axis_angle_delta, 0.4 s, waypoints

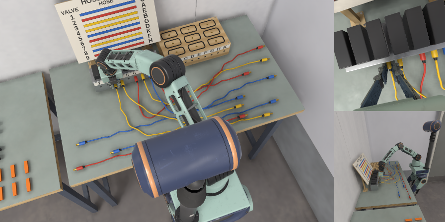R 631 248 54, 19 0 -98, 0 -100 -1, 14. Base. Camera -208 216 1295, 44 -12 -89, -32 -95 -3

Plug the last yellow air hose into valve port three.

position: 0.0 0.0 0.1; rotation: -0.58 0.30 0.76 0.7; gripper: 2.6
base: 0.0 0.0 0.0
